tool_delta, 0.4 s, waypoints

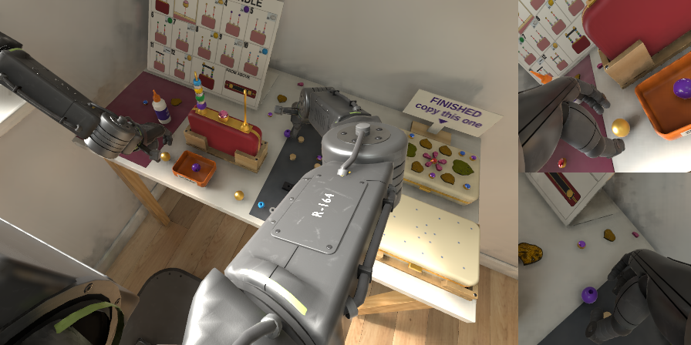R 121 605 500, -12 99 -11, 10 12 99, 28, tips 13 12 90, 13 67 91, 5 37 62, -8 33 55, -18 32 49. L -236 603 411, 0 100 -1, -25 -1 -97, 45, tips 13 -11 104, 20 -68 105, 6 -68 105, -8 -34 55, -18 -33 50. Base. Camera 644, 4 87 50, 100 -4 0

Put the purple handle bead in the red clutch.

R500502515499500500499t500500500i500500500m500500500r500500500l500500500 L500500500500500500501t500500500i500500500m500500499r500500500l500500500 B500500500
